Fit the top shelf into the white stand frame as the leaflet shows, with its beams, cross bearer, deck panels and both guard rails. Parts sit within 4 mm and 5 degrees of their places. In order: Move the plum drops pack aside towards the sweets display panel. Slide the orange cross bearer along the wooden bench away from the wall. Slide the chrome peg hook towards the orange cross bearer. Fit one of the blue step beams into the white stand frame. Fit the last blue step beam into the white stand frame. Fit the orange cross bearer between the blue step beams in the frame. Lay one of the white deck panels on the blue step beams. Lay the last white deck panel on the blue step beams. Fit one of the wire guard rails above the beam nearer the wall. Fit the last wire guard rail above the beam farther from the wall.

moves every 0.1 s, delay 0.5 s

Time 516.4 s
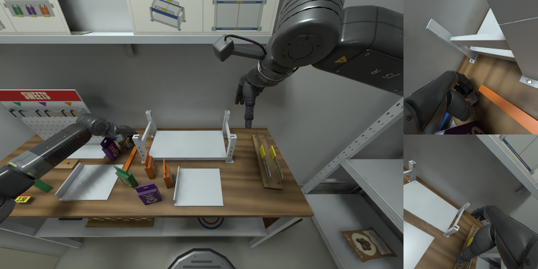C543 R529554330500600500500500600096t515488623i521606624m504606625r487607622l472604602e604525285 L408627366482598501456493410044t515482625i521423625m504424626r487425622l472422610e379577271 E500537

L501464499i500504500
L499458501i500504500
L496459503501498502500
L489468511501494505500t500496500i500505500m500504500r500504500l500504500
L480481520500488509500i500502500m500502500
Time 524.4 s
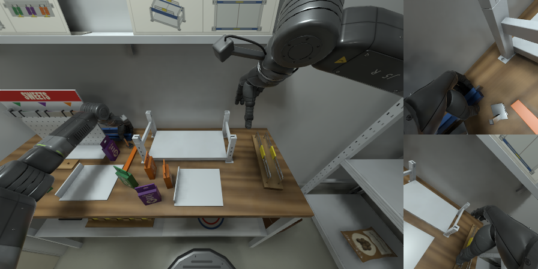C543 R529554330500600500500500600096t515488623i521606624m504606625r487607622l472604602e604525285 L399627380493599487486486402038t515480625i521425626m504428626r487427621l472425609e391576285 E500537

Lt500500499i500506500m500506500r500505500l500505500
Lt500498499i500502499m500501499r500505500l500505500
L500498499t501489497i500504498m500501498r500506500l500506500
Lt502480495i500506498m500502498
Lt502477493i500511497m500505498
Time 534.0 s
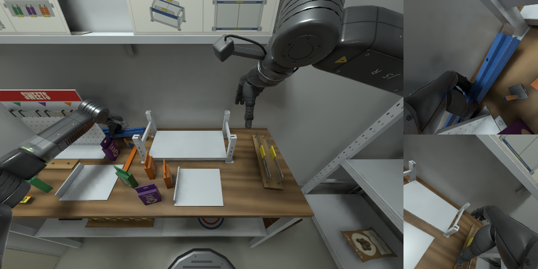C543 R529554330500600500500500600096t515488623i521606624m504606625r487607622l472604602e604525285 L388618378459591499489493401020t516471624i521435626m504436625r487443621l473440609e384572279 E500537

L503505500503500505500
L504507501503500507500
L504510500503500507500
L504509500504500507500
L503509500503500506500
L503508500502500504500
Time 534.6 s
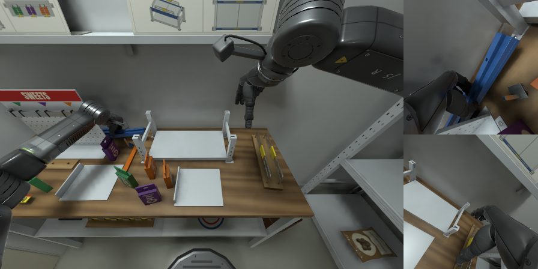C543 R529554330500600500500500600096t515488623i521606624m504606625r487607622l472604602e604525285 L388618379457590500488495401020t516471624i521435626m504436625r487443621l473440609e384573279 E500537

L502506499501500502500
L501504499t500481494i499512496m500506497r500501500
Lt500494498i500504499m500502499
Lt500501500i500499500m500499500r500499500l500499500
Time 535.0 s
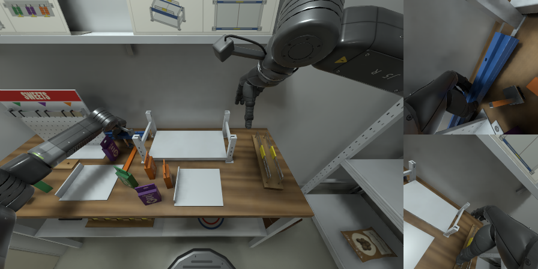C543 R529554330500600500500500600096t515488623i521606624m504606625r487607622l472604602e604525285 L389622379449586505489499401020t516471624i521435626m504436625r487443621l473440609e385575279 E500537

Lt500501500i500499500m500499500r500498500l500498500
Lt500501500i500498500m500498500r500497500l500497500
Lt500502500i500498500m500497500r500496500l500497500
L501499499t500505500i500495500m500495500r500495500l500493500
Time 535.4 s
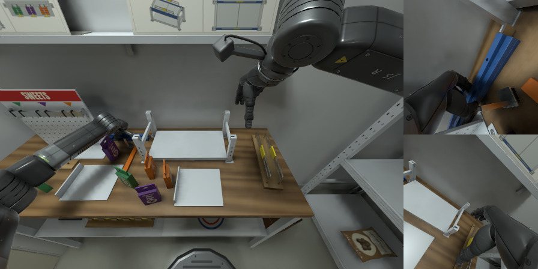C543 R529554330500600500500500600096t515488623i521606624m504606625r487607622l472604602e604525285 L389625380447584506489500401021t516471624i521435626m504436625r487444621l473440609e385577279 E500537

Lt500505500i500495500m500495500r500488501l500490500
Lr500488501l500491500
hold
Li500500499
Ll500499500
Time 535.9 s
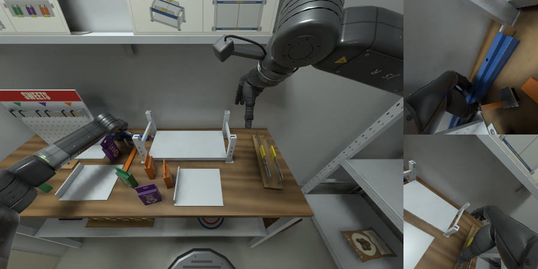C543 R529554330500600500500500600096t515488623i521606624m504606625r487607622l472604602e604525285 L389625380447584506489499401026t516474624i521432626m504433625r487441620l473437609e385577279 E500537

Lt500499500i500502500m500501500r500501500l500501500
L499498499499500499500i500501500l500501500
L498498500497501498500
L495498501495502497500
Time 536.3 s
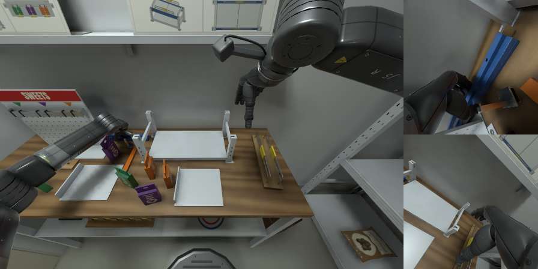C543 R529554330500600500500500600096t515488623i521606624m504606625r487607622l472604602e604525285 L389625380447584505489499401036t515478624i521427626m504428625r487428621l472427609e385577279 E500537

L494499501493503496500
L492499501492502496500
L493499501492502496500
L494498501494502497500
L497498500496502498500
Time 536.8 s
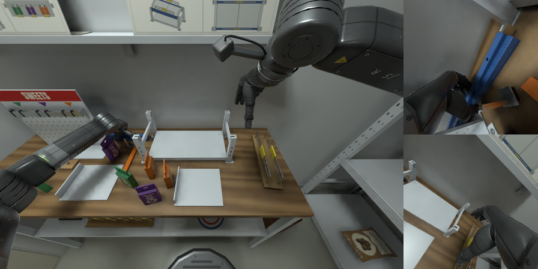C543 R529554330500600500500500600096t515488623i521606624m504606625r487607622l472604602e604525285 L389625379447585505489498401034t516478624i521429625m504429625r487429621l472427609e385577279 E500537

L499498499498501499500
L500498499
hold
hold
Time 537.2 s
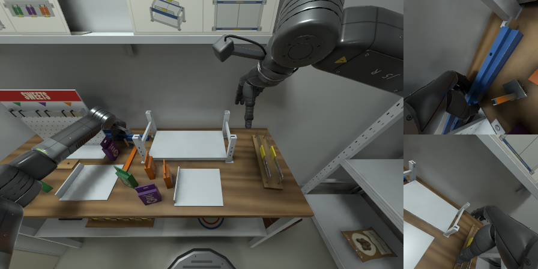C543 R529554330500600500500500600096t515488623i521606624m504606625r487607622l472604602e604525285 L386626380453588496485488402034t516478624i521429625m504429625r487429621l472427609e387575282 E500537

hold
L500499500t499499500r500502500l500502500
L500499501t500494499i500502500m500502500
L500500501t500498500i500501500l500501500
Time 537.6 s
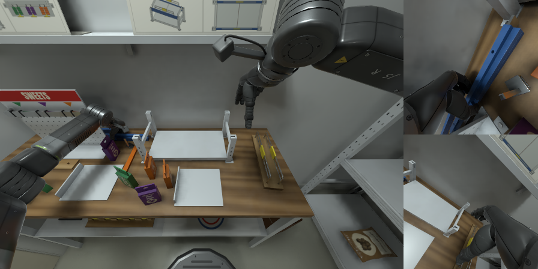C543 R529554330500600500500500600096t515488623i521606624m504606625r487607622l472604602e604525285 L385626380454589494483484403034t516478624i521429625m504429625r487429621l472427609e388574283 E500537

L501499501t500496500i500501500
L501499500t500492498i500504499m500502499
L501499500t500501500i500501500m500499500
hold
Lt500500501i500502501m500504501r500505500l500505500
Li500504500
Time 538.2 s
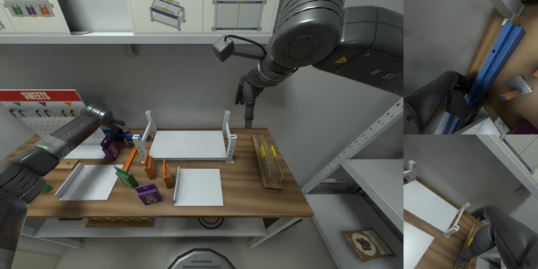C543 R529554330500600500500500600096t515488623i521606624m504606625r487607622l472604602e604525285 L384626381454589494483484403029t515474624i521430625m504431625r487431621l472429609e389575284 E500537

Li500505500m500505500r500505500l500505500
Lt500496500i500505500m500506500r500505500l500505500
Li500504500m500506500r500505500l500505500
Lt499497500i500505500m500506500r500505500l500505500
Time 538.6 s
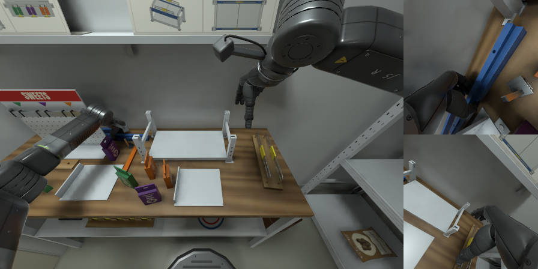C543 R529554330500600500500500600096t515488623i521606624m504606625r487607622l472604602e604525285 L384626381454589494483485403026t515473624i521432625m504432625r487431621l472429609e389575284 E500537

Lt499496500i500501500m500506500r500505500l500505500
Lt500501500m500506500r500505500l500505500
Lt500495499i500504499m500502499r500505500l501505500
Lt501485495i499509497m501504497
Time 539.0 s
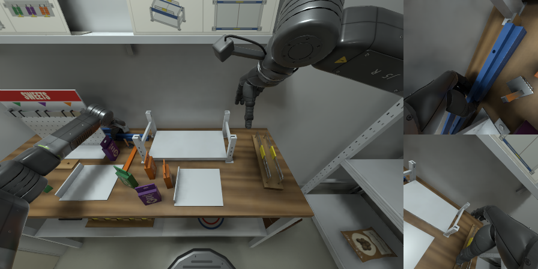C543 R529554330500600500500500600096t515488623i521606624m504606625r487607622l472604602e604525285 L384626381454589494483484403018t516470624i521437625m504438626r487437622l472435609e389575284 E500537

Lt502476491i499513496m501505496
Lt503474489i499513495m501507496l500501500
L501496499t503475490i500514495m500508496r501504498l500501500
L501492499
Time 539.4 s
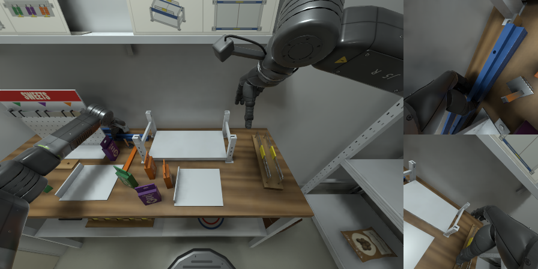C543 R529554330500600500500500600096t515488623i521606624m504606625r487607622l472604602e604525285 L384626381454589494483484403012t515468625i521438626m504443627r487444622l472441609e389575284 E500537

L501484499t502476491l500501500
L501476499r500502499
L501474499
L501479499
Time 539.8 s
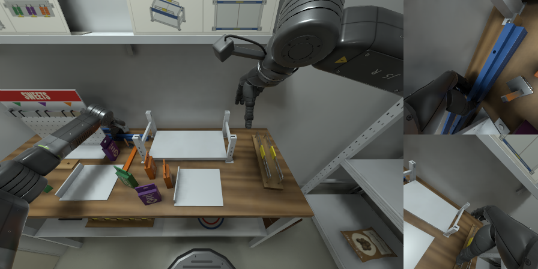C543 R529554330500600500500500600096t515488623i521606624m504606625r487607622l472604602e604525285 L384626381454589494483484403009t515466624i521440625m504443625r487446622l473445609e389575284 E500537

L501486499
hold
hold
hold
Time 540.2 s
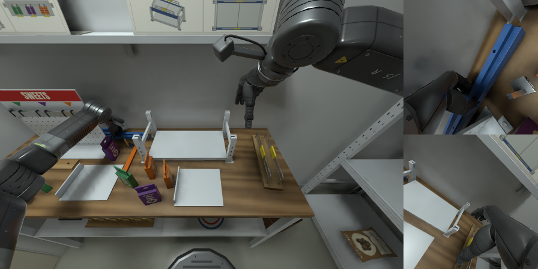C543 R529554330500600500500500600096t515488623i521606624m504606625r487607622l472604602e604525285 L385622381454589494483485403009t516465624i522440626m503444625r488447621l473446609e388573284 E500537

L500491499
L500483500500501501500
L500470500500502502500t500476490i498515494m501507497
L500461500500502502500e499482502
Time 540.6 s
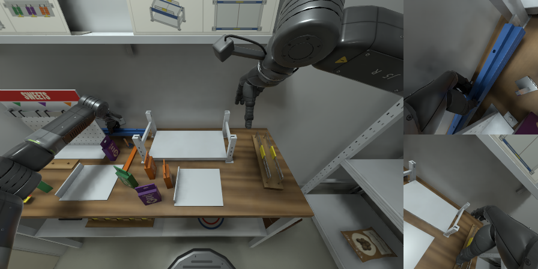C543 R529554330500600500500500600096t515488623i521606624m504606625r487607622l472604602e604525285 L384616381454589494483484403008t516465624i522440626m503444625r488447621l473446609e388571284 E500537

L499454500501502502500
L499453500
L501453500500501499500
L503453499
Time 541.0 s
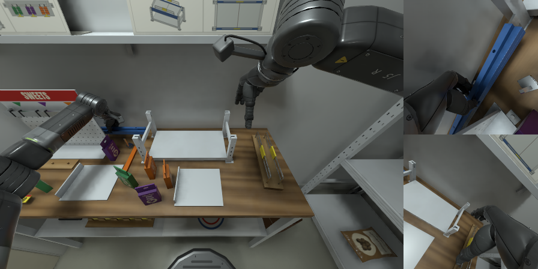C543 R529554330500600500500500600096t515488623i521606624m504606625r487607622l472604602e604525285 L384613381454588494482484403008t516465624i522440626m503444625r488447621l473446609e388570284 E500537

L511459499500500498500
L522468499
L538481499
L551490500t499477490
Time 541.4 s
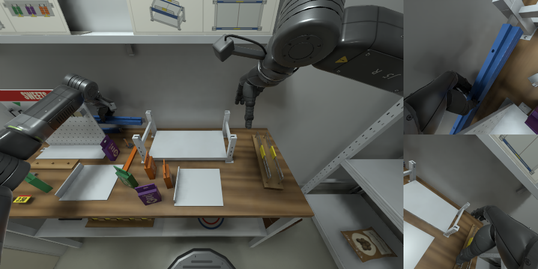C543 R529554330500600500500500600096t515488623i521606624m504606625r487607622l472604602e604525285 L383595382452587496480485403008t516465624i520440625m504444625r487447621l473446609e387563285 E500537

L558497500499499499500e517499512
L561499499e520497515
L561498499
L560498500
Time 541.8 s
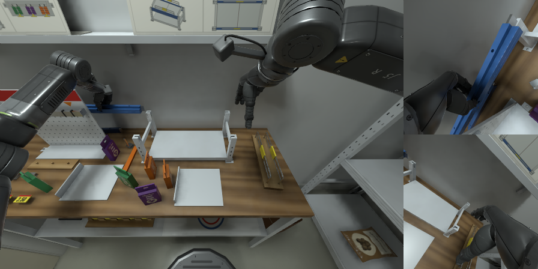C543 R529554330500600500500500600096t515488623i521606624m504606625r487607622l472604602e604525285 L387582382454589496480485403008t516465624i520440625m504444625r487447621l473446609e390557288 E500537

L560499500
L560499501
L561499502500499499500
L562498502e540495516
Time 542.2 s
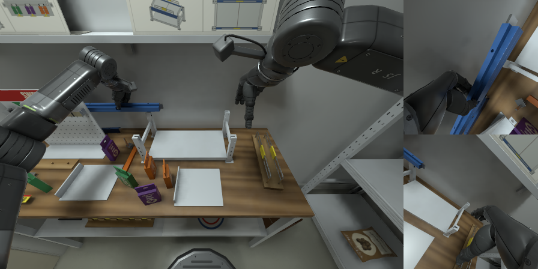C543 R529554330500600500500500600096t515488623i521606624m504606625r487607622l472604602e604525285 L412580382455589495480485403008t516465624i520440625m504444626r487447621l473446609e396555292 E500537

L561498502e542493514
L562498502e546493513
L562499503e551494511
L560499503501499500500e553494508
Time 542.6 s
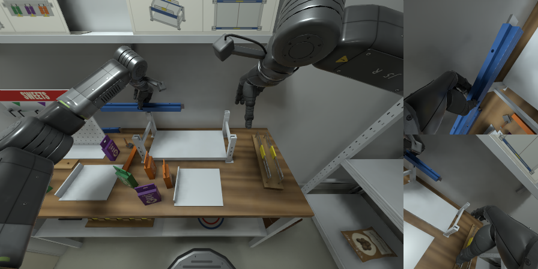C543 R529554330500600500500500600096t515488623i521606624m504606625r487607622l472604602e604525285 L436580382455589495480485403008t516465624i520440625m504444626r487447621l473446609e407555299 E500537

L554501503e550494504
L545503502
L529504502
L515504502
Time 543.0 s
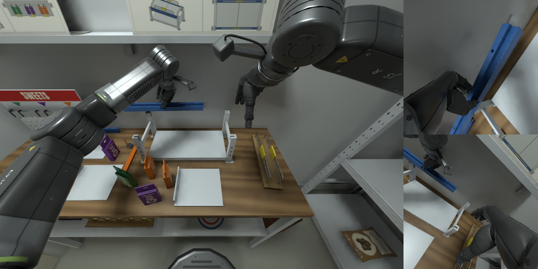C543 R529554330500600500500500600096t515488623i521606624m504606625r487607622l472604602e604525285 L461580384456590494481485403008t516465624i520440625m504444626r487447621l473446609e424553306 E500537

L504503501
Lt498477491
hold
hold
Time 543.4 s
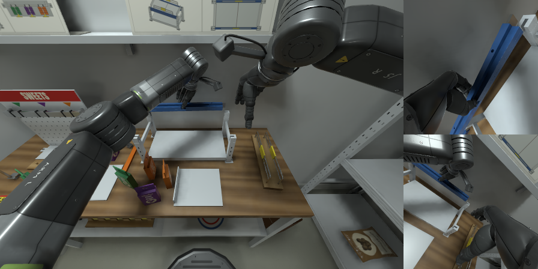C543 R529554330500600500500500600096t515488623i521606624m504606625r487607622l472604602e603525285 L481582385456589494482485403008t516465624i520440625m504444626r487447621l473446609e444551308 E500537

hold
hold
hold
L497498498
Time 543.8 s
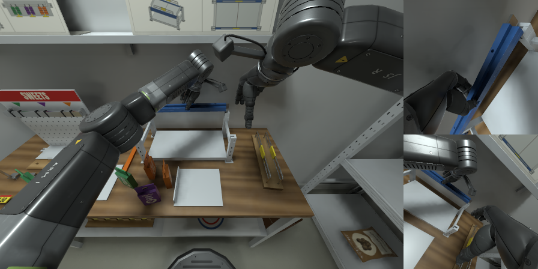C543 R529554330500600500500500600096t515488623i521606624m504606625r487607622l472604602e603525285 L484583386456590495482485403008t515465624i520440625m504443626r487447621l473446609e449551308 E500537

hold
hold
hold
L499499499500500501500
L500500499501500501500
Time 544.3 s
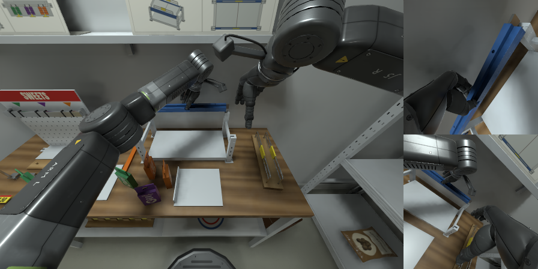C543 R529554330500600500500500600096t515488623i521606624m504606625r487607622l472604602e603525285 L484583386456590495482485403009t515465624i520440625m504443626r487447621l473446609e449551308 E500537

L500501499
L500502498501500501500
L499505498
L499507498
L499509499
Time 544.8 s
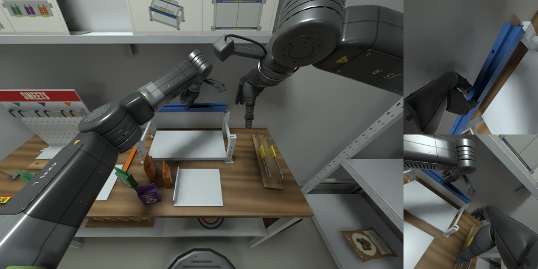C543 R529554330500600500500500600096t515488623i521606624m504606625r487607622l472604602e603525285 L484583386455589495482485403009t515465624i520440625m504443626r487447621l473446609e448551308 E500537

L499508499
L499505499
hold
hold
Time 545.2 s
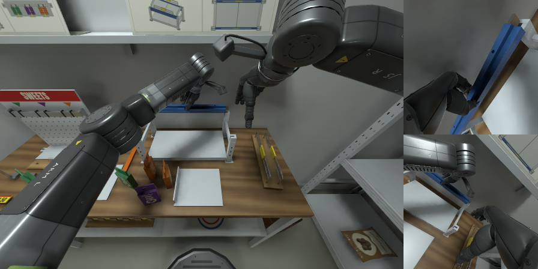C543 R529554330500600500500500600096t515488623i521606624m504606625r487607622l472604602e603525285 L484585386454589496482486403009t515465624i520440625m504443626r487447621l473446609e448552308 E500537

L499499498
L499502499501500500500
L499506499
L499509499
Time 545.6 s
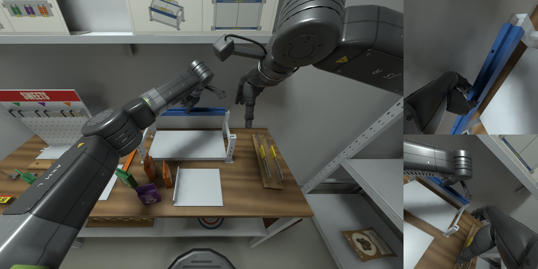C543 R529554330500600500500500600096t515488623i521606624m504606625r487607622l472604602e603525285 L484589386454589496482486403009t515465624i520440625m504443626r487447621l473446609e448555308 E500537

L499509498
L499507498
L499503499
hold
hold
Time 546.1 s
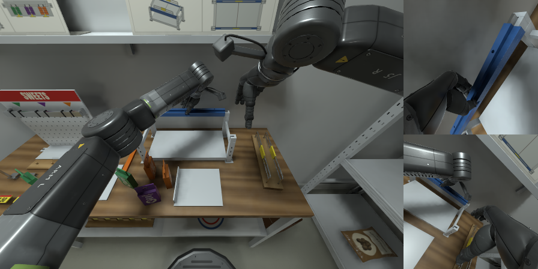C543 R529554330500600500500500600096t515488623i521606624m504606625r487607622l472604602e603525285 L484590386454589496482487402009t515465624i520440625m504443626r487447621l473446609e447556308 E500537

hold
Lt499482494i500511496m500506498r500501500
Lt500494498i500504499m500502499
Lt500501500i500499500m500499500r500499500l500499500
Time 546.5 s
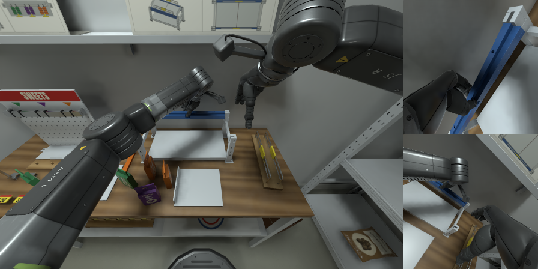C543 R529554330500600500500500600096t515488623i521606624m504606625r487607622l472604602e603525285 L484594386454589496482487402009t515465624i520440625m504443626r487447621l473446609e447558308 E500537

Lt500501500i500499500l500498500
Lt500501500i500498500m500498500r500498500l500497500
Lt500502500i500498500m500497500r500497500l500497500
Lt500505500i500494500m500493500r500492500l500494500
Lt500511500i500490500m500488500r500487500l500485500
Lt500512500i500487500m500488500r500483500l500482500
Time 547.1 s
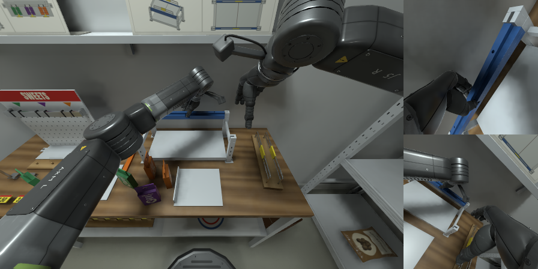C543 R529554330500600500500500600096t515488623i521606624m504606625r487607622l472604602e603525285 L484594386454589496482487402012t515467624i520439626m504443626r487446621l473446609e447558308 E500537

L499499498i501492500m500490500l500487500
Lr500492500l500492500
hold
L499499499
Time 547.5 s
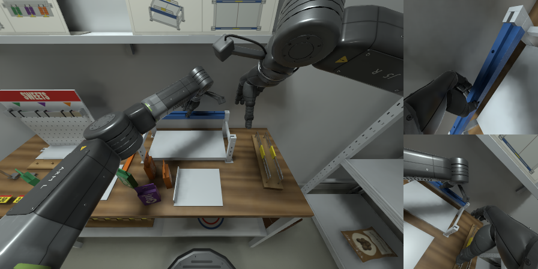C543 R529554330500600500500500600096t515488623i521606624m504606625r487607622l472604602e603525285 L484594386454589496482487402020t515471624i520435626m504437626r487440621l473440609e447558308 E500537

hold
L499498499
L499492499
L497484498t500502500i500498500m500498500r500498500l500498500
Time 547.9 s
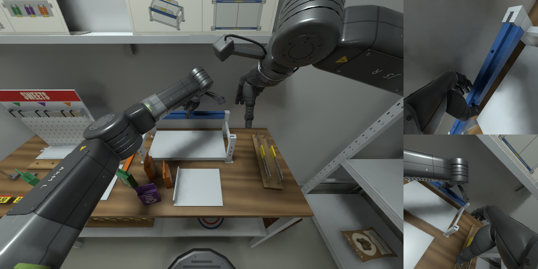C543 R529554330500600500500500600096t515488623i521606624m504606625r487607622l472604602e603525285 L484594386454589496482487402041t515481624i521425626m504426626r487426621l472424609e447558308 E500537

L488474495
L475470491501500500500
L460474481502500500500e450494497
L451483471503501500500
L446490468503501500500
L446493471503501500500
